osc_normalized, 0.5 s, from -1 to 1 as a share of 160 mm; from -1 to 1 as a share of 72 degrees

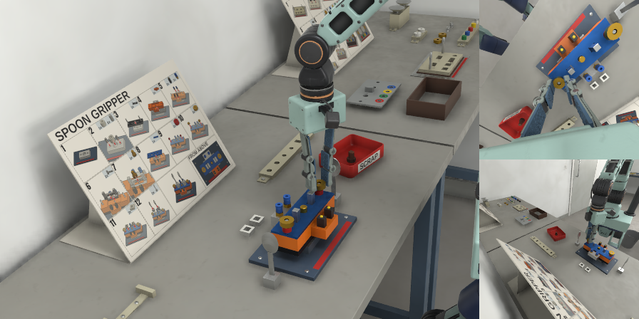R 405 -9 110, 0 0 -100, 67 75 0, 25. Base. Camera 122 1139 814, 32 -82 -48, -94 -32 -8

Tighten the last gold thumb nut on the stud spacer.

[0.005, -0.004, -0.001, 0.000, 0.000, -0.781, 0.75, 0.000, 0.000, 0.000]
